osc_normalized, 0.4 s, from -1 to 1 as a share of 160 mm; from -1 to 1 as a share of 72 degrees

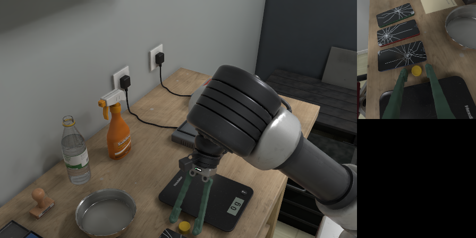R 55 -399 901, 50 -2 -87, -4 -100 0, 50. Camera 559 -127 1623, -70 -41 -58, -51 86 1

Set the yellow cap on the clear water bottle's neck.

[-0.001, -0.001, -0.004, 0.003, -0.001, 0.000, 0.75]
